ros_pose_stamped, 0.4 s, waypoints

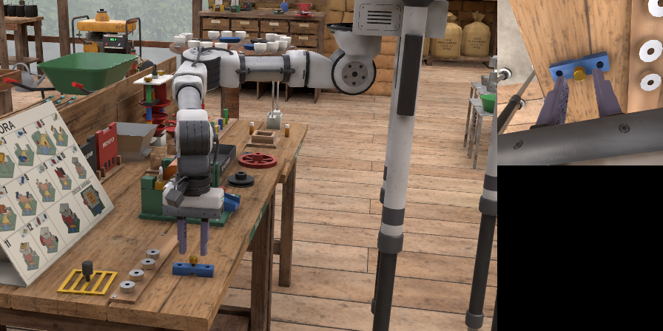R 507 455 856, 0 1 -100, 100 8 0, 30. Base. Camera 191 1586 1399, 17 -94 -30, -98 -19 2
pose: {position: {x: 0.5071, y: 0.4547, z: 0.8563}, orientation: {x: -0.678, y: -0.735, z: -0.004, w: 0.001}}
gripper: {position: 0.0301}
base: {forward: 0.0000, left: 0.0000, turn_left: 0.000}

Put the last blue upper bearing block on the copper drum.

pose: {position: {x: 0.5070, y: 0.4547, z: 0.8343}, orientation: {x: -0.678, y: -0.735, z: -0.005, w: 0.001}}
base: {forward: 0.0001, left: 0.0000, turn_left: 0.000}
